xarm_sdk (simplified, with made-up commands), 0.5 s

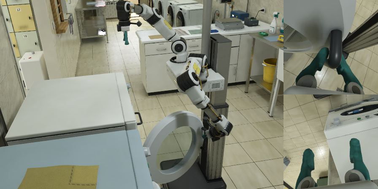R 440 18 1380, 0 0 -100, 0 100 0, 72. L 56 367 880, 22 -69 -69, -95 -30 0, 8. Camera 572 1564 1798, -12 -89 -45, -99 16 -5
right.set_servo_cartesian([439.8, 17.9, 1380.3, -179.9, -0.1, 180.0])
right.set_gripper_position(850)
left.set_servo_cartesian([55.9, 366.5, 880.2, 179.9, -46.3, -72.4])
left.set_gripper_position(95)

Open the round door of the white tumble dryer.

right.set_servo_cartesian([440.1, 18.3, 1380.2, -179.9, -0.1, 180.0])
left.set_servo_cartesian([38.4, 500.4, 877.3, 180.3, -41.1, -86.8])
left.set_gripper_position(0)
